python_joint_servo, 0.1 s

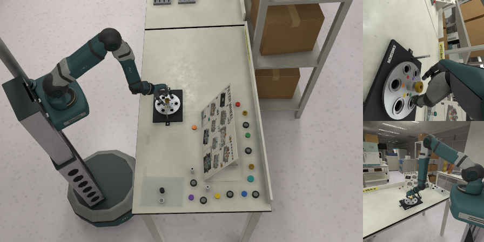R joints 13 54 123 -45 -45, 543 -122 966, 20 -48 -85, 93 38 0, 33, tips 15 14 124, 15 80 126, 6 43 73. Torso joints 854. Base. Camera 78 -1154 2565, 24 46 -85, 84 -54 -6
arm.servo_j([0.221, 0.949, 2.149, -0.778, -0.794])
arm.gripper.move(0.033)
arm.move_thumb(0.015, 0.014, 0.124)
arm.move_index(0.015, 0.080, 0.126)
arm.move_middle(0.006, 0.043, 0.073)
torso.move(0.854)
base.move(0.000, 0.000, 0.000)

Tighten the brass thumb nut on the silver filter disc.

arm.move_middle(0.006, 0.043, 0.074)
base.move(0.000, 0.000, -0.001)
